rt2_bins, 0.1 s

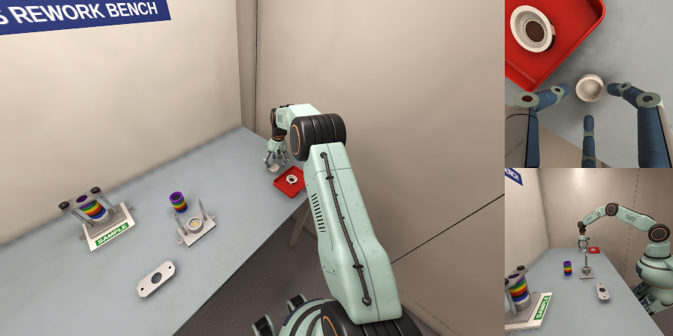R 597 -219 895, 1 0 -100, 81 58 0, 63, tips 0 -40 146, 34 20 146, -34 20 146. Base. Camera 47 175 1515, 64 -31 -70, -43 -90 0

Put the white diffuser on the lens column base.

0 127 128 128 128 128 132 141 128 128 128 128 128 128 128 128 128 128 128 128
